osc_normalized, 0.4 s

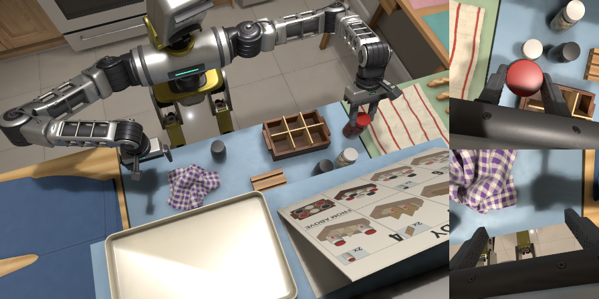R 327 -187 981, 0 0 -100, 0 -100 0, 110. L 407 470 1047, 43 0 -90, -1 -100 -1, 47. Base. Camera 713 -22 1849, -38 7 -92, 28 96 -4

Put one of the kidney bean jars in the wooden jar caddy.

[0.000, 0.000, 0.000, 0.000, 0.000, 0.000, -1.00, -0.254, -0.423, -0.011, 0.001, 0.005, -0.316, 0.32, 0.000, 0.000, 0.000]
